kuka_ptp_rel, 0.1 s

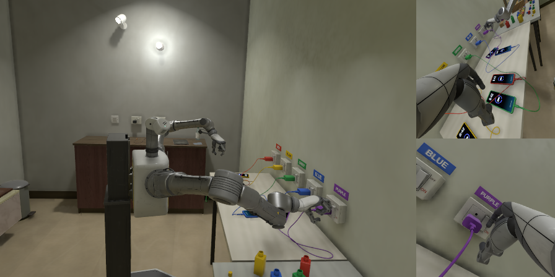R joints 95 88 -121 103 -17 -43 134, 747 -474 144, 69 -15 -71, 69 -15 71, 25, tips 15 22 122, 17 80 124, 7 47 80, -11 43 71. L joints 77 100 -56 113 131 -62 -29, 540 368 204, 4 -8 -100, -50 86 -9, 25, tips 15 -22 122, 17 -80 124, 7 -47 80, -11 -44 72. Torso joints 515. Base. Camera -77 -1414 690, 28 94 -19, 96 -28 4

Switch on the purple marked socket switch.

R: PTP_REL {A1 1.78, A2 1.23, A3 0.37, A4 1.34, A5 2.60, A6 0.45, A7 -3.00}
R: GRIP(31.1)
L: GRIP(31.2)
